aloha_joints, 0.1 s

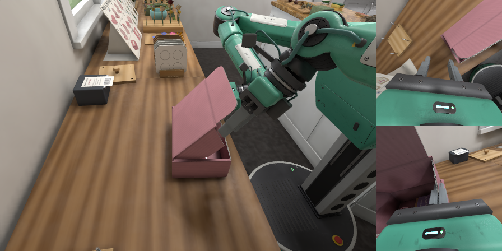R joints 95 29 -111 129 8 -105 115, 587 -107 918, 97 -15 -20, -16 -99 -5, 2. L joints 127 41 -110 115 88 -71 21, 588 151 1027, 51 -6 -86, -70 -60 -38, 46. Torso joints 492. Base. Camera 740 443 1310, -15 -73 -67, -99 16 5
[2.218, 0.718, -1.914, 2.015, 1.542, -1.233, 0.365, 0.42, 1.652, 0.504, -1.940, 2.249, 0.146, -1.825, 2.000, 0.02, 0.492, 0.000, 0.000, 0.000]

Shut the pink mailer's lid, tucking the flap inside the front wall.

[2.194, 0.625, -1.867, 1.829, 1.740, -1.328, 0.015, 0.42, 1.652, 0.504, -1.936, 2.246, 0.165, -1.814, 1.992, 0.00, 0.491, 0.000, 0.000, 0.000]
